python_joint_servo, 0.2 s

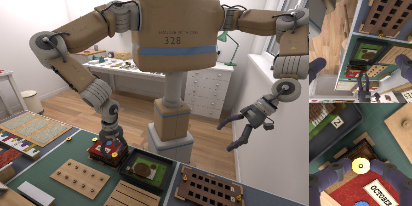R joints 56 58 -100 104 -55 -26 -151, 257 -370 63, 0 0 -100, 18 -98 0, 22, tips 0 -19 146, 0 19 147. L joints 88 9 -127 67 -27 37 -38, 413 35 196, -21 -53 -82, 93 -37 0, 95, tips 0 56 146, 0 -55 147. Torso joints 670. Base. Camera 735 -343 560, -84 26 -48, 29 96 1
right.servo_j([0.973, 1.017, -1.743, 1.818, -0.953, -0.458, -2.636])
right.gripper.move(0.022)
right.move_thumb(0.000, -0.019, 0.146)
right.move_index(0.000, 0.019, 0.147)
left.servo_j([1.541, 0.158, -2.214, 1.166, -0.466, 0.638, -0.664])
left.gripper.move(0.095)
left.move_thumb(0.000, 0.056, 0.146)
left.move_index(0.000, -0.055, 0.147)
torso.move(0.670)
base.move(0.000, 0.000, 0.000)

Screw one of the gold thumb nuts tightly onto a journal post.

right.servo_j([0.929, 1.028, -1.687, 1.819, -0.959, -0.469, -2.301])
right.gripper.move(0.004)
right.move_thumb(0.000, -0.009, 0.142)
right.move_index(0.000, 0.003, 0.141)
left.move_index(0.000, -0.056, 0.147)
